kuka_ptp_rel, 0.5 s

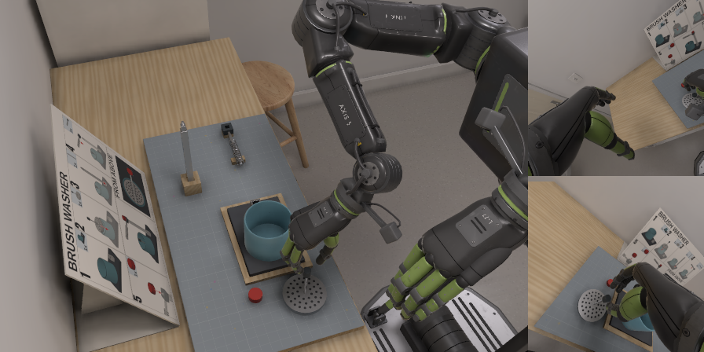R joints 104 18 -117 113 54 -74 110, 473 -28 142, 3 0 -100, 100 -8 3, 26, tips 15 26 125, 24 68 125, 6 67 125, -10 40 66, -21 39 60. L joints 114 54 -75 120 86 -98 64, 423 200 400, 0 0 -100, -100 0 0, 96, tips 15 12 123, 21 -106 124, 4 -106 125, -13 -107 122, -28 -104 102. Torso joints 455. Camera 768 461 1010, -26 -61 -75, -93 38 0

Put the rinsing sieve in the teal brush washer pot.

R: PTP_REL {A1 -1.47, A2 -0.28, A3 -0.63, A4 -0.73, A5 -1.57, A6 0.37, A7 0.48}
R: GRIP(18.4)
R: SET_thumb({thumb_x 0.9, thumb_y 7.2, thumb_z -1.0})
R: SET_index({index_x -0.2, index_y -2.9, index_z 0.8})
R: SET_middle({middle_x 0.0, middle_y -3.2, middle_z -1.1})
R: SET_ring({ring_x 0.0, ring_y -0.1, ring_z -1.1})
R: SET_little({little_x -0.2, little_y 0.0, little_z -2.1})
L: PTP_REL {A1 0.01, A2 -0.06, A3 0.01, A4 -0.01, A5 0.01, A6 -0.02, A7 0.04}
